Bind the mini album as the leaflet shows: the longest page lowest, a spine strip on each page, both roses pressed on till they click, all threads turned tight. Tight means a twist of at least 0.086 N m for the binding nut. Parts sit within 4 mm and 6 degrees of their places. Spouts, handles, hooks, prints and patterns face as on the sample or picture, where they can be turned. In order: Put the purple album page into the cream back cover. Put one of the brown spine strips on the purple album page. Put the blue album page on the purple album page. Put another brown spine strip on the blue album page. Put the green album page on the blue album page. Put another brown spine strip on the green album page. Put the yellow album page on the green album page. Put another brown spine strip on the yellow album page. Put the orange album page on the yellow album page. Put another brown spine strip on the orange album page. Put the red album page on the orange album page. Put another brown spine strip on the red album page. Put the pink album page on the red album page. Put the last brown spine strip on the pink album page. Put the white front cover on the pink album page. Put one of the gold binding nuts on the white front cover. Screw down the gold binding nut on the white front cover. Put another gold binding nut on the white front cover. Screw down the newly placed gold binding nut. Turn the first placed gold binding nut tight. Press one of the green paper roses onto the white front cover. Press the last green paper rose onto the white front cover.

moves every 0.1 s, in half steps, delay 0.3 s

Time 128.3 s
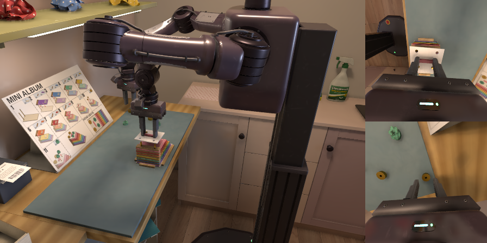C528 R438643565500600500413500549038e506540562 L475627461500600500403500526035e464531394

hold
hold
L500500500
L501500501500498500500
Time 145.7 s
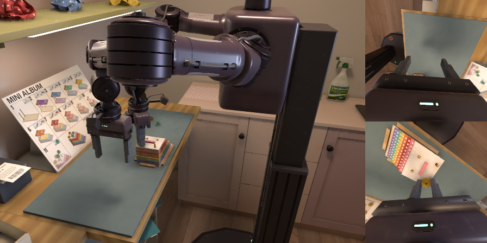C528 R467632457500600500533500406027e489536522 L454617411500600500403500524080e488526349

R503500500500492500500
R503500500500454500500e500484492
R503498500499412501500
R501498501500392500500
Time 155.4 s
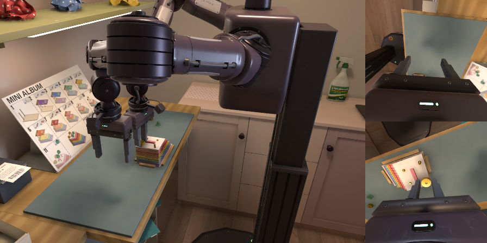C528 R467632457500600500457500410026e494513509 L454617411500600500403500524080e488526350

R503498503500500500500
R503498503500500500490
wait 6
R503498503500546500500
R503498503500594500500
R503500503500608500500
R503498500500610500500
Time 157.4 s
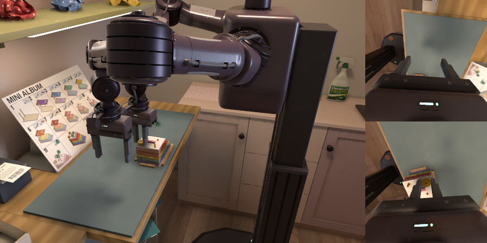C528 R467631457500600500412500548025e490528520 L454617411500600500403500524080e488526350

R504500501500610500500e500498494
R506500500501610501500e499500493
R506500500501610501500e499500490
R504500499500610500500e499504493
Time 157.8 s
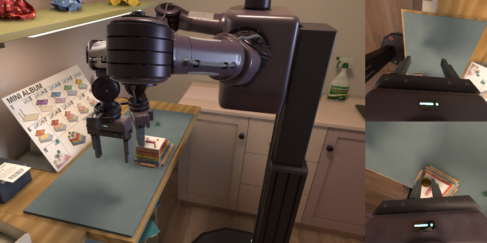C528 R467632458500600500477500597025e489534522 L454617411500600500403500524080e488526349

R506500500499610499500e500500494
R504500501500610500500e500502497
R504500501500610500500e500502497
R503500500500610500500e499506499
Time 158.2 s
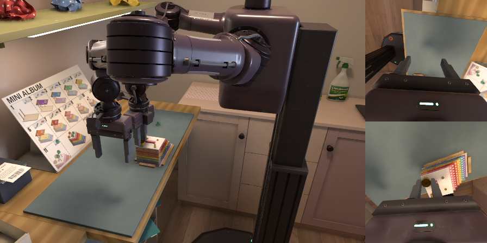C528 R467632457499600500557500582025e489534522 L454617411500600500403500524080e488525349

R503498500500610500500e499502496
R503498500500610500500e499504499
R503498500499610501500e500500497
R503500500499610501500e500498497
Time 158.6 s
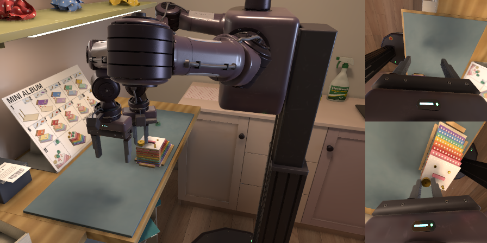C528 R467632457500600501600500501025e489534522 L454617411500600500403500524080e488526349

R501500501499610501500e500502500
R501500501500602500510
R501498501500562500508
R501498501499522501500
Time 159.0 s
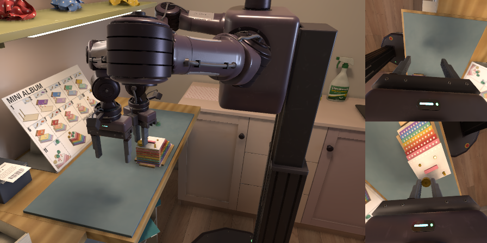C528 R467632457500600501575500434025e489534521 L454617411500600500403500524080e488526350

hold
hold
hold
R501500501500492500500
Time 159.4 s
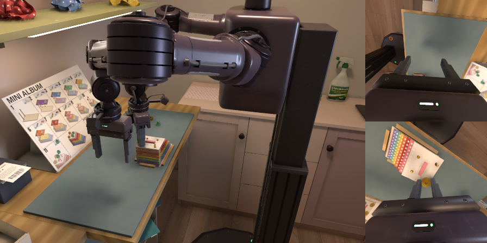C528 R467632457500600500535500406025e489536522 L454617411500600500403500524080e488526350

R501500501500452500500
R504498501500410500500e501470484
R504498501500392500500
R503498503500388500500
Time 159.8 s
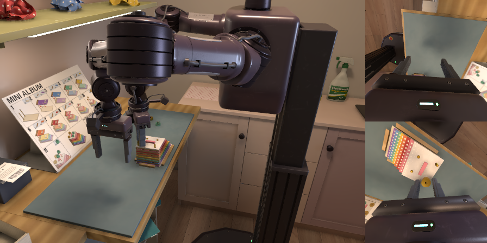C528 R467632457500600500537500407033e489536523 L454617411500600500403500524080e488526350

R503498503500388500500e504466482
R503498503500388500500
R501498501500388500500
R503498500500388500500e507468476
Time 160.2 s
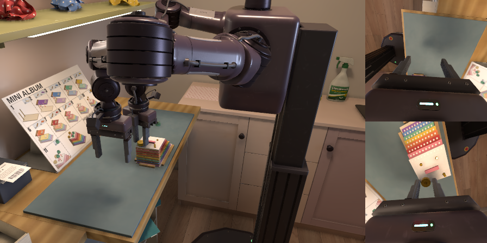C528 R467632457500600500595500468033e490527519 L454617411500600500403500524080e488526350

R503498500500390500500
R503498503500390500500
R503498503500388500500e507480484
R503498503500388500500e501496496
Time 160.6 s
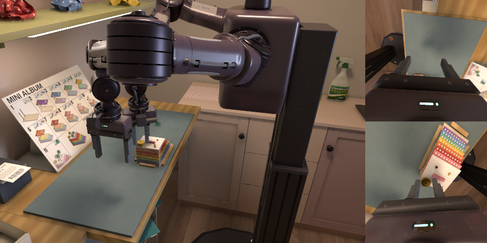C528 R467632457500600501586500551033e492520514 L454617411500600500403500524080e488526350

R501498501500388500500e499502501
R501498501499388499500e500498497
R501500501500388500500e500500497
R503500500499388501500e500502497
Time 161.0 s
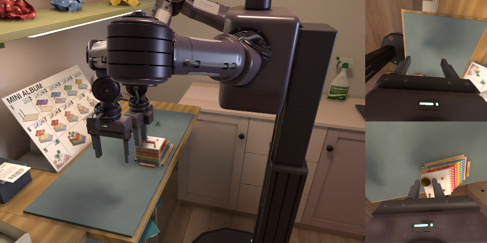C528 R467632457500600501518499598033e492517513 L454617411500600500403500524080e488525350

R504498501500388500500e499504501
R503498503500388500500e499502499
R501498501499390499500e499502499
R501498501500388500500e499504499
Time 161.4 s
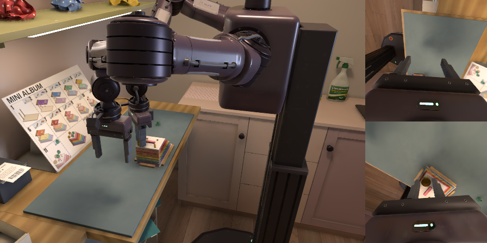C528 R467632457500600500446500584033e493517512 L454617411500600500403500524080e488526350

R501498501500388500500e501498496
R504498501500396500486e500502497
R504498501500436500500
R503500503500478500500
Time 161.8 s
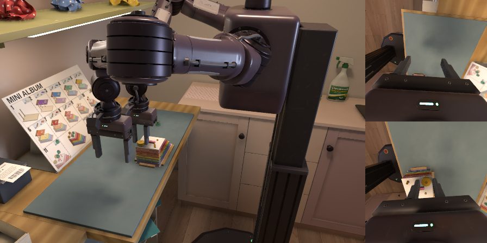C528 R467632457500600500400500504033e493516512 L454617411500600500403500524080e488526350

hold
R501498501
hold
hold
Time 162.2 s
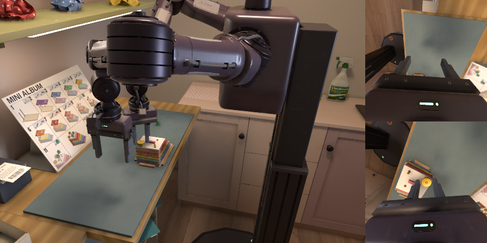C528 R467632457500600500406500465026e493516512 L454617411500600500403500524080e488526350

hold
R503498500500546500490
R503498500500590500500
R504498501500604500500
R503498503499606501500
R503498500499606501500
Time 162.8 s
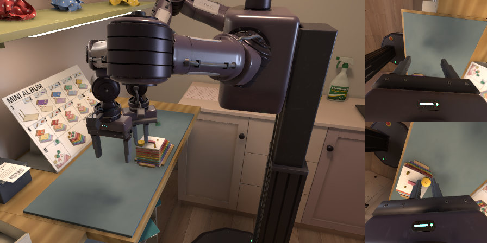C528 R467632457500600501401500488025e492520514 L454617411500600500403500524080e488526350

R503498500500606500500
R503498500500606500500
R501498501500606500500
R503498503500606500500
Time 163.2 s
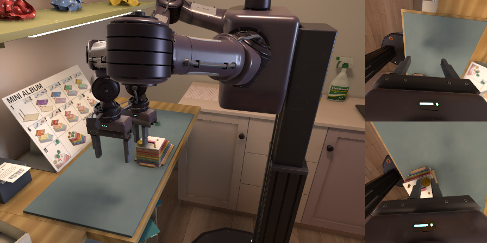C528 R467632457500600500423500564025e490528519 L454617411500600500403500524080e488526350

R504498501499606501500e499518507
R503498503501606501500e499506496
R504498501500606500500e500496494
R503498500500606500500e500498497
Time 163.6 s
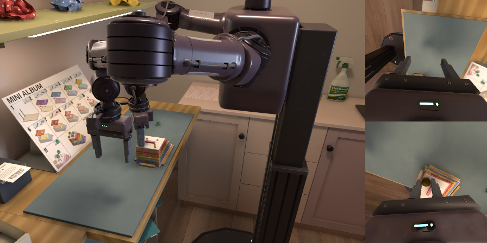C528 R467632457500600500493500600025e489534522 L454617411500600500403500524080e488526349

R503498500500606500500e500500497
R504498501500606500500e499506499
R504498501500606500500e499502496
R503498503500606500500e500502497
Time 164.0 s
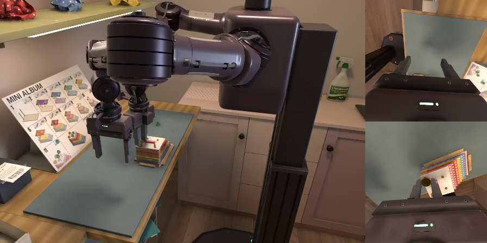C528 R467632457500600500560500580025e489534522 L454617411500600500403500524080e488526349

R503498503500606500500e500500494
R504498501500606500500e500500497
R504498501500598500500e500496494
R504498501500562500500
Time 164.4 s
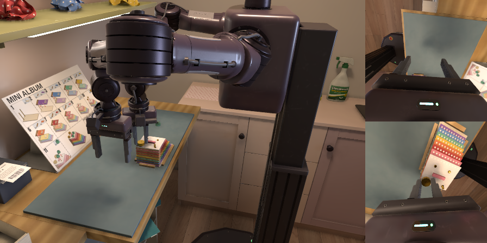C528 R467632457500600500600500502025e489534522 L454617411500600500403500524080e488526349

R504498501500522500500
hold
hold
R504498501500502500510
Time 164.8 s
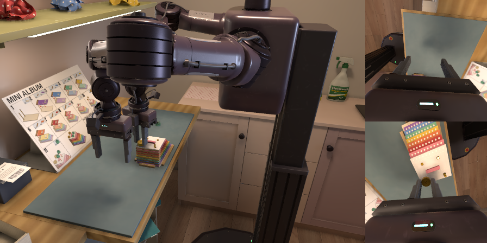C528 R467632457499600500586501449025e489533522 L454617411500600500403500524080e488526349

R504498501500502500508
hold
hold
hold
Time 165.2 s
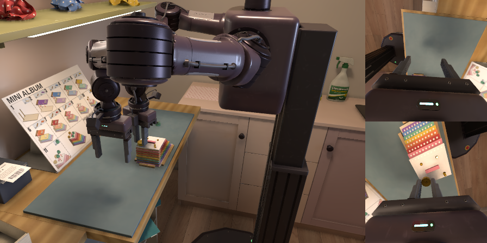C528 R467632457499600500584501446025e489534522 L454617411500600500403500524080e488526349

hold
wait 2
R503490503500498500500
R503480506500496500505
R503484523500486500500
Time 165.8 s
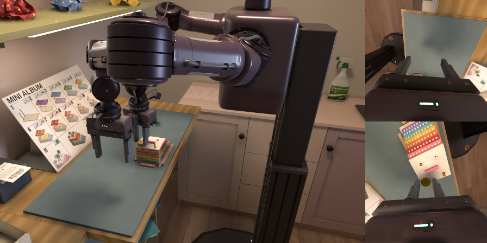C528 R467632457500600500584500446033e489534522 L454617411500600500403500524080e488526349

R501494544500470500500
R500498576500448500500e516474558
R500498602500430500500e524466572
R501500617499420499500e533464578
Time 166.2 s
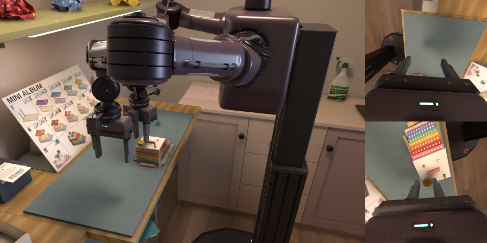C528 R467629460500600501589500454033e490532524 L454617411500600500403500524080e488526349

R501502623499414499500
R501506626500410500500
R501514626500408500500
R500522624500408500500e542482557
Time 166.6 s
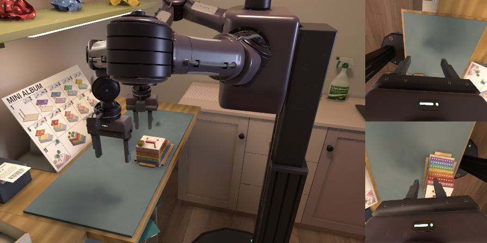C528 R466629483500600500600500506038e495525539 L454617411500600500403500524080e488526350

R500530624500410500500e538482544
R500534624500412500500e534492540
R500536622500414500500e534514545
R500532610500420503500e537532551
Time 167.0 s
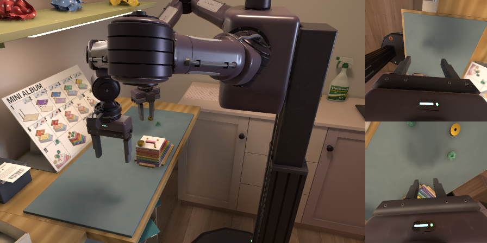C528 R466634514500600500566500575038e507519557 L454617411500600500403500524080e488526349

R503526596500430503500e535544549
R503516571500450500500e527536535
R501510544500468500500e513530518
R501504518501484501500e504516507
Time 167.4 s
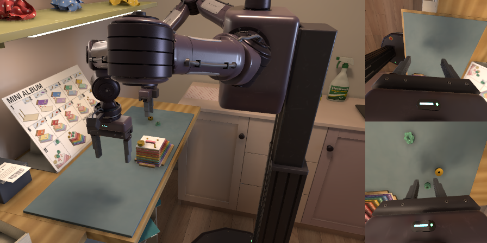C528 R465641539500600499513501599038e516524568 L454617411500600500403500524080e488526349

R501500504e496508499
hold
R501498499500500500500
hold
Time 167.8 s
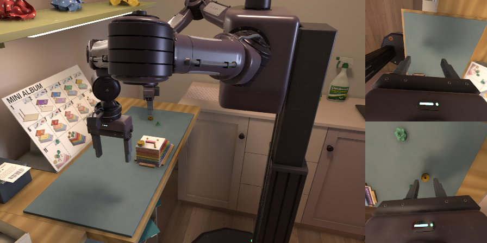C528 R466643545500600500498500600038e519527571 L454617411500600500403500524080e488526349

R501504499
R503510497e493518499
R503520497e493532501
R503530500e493540501
R503528500e494534500
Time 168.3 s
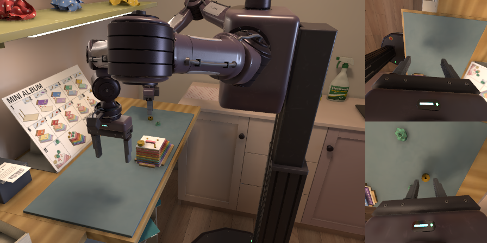C528 R465644545500600500498500600038e519528571 L454617411500600500403500524080e488526349

R501520501e499524501
R503510500e499518501
Re501514501
Le496500504
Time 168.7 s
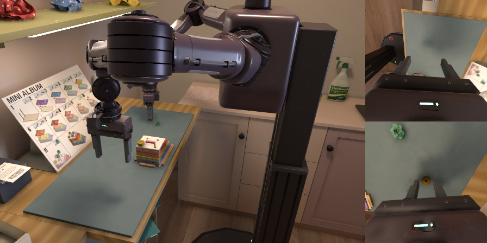C528 R466649544500600500498500600038e518534572 L454617411500600500403500524080e488526349

hold
hold
R503502500500500500474
hold
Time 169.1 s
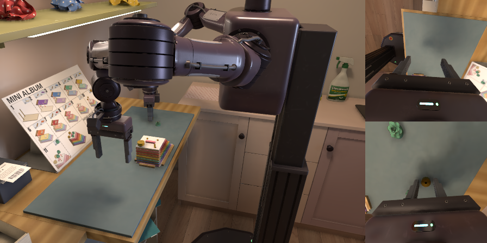C528 R466650544500600500498500600038e519536573 L454616411500600500403500524080e488525349

hold
hold
hold
hold
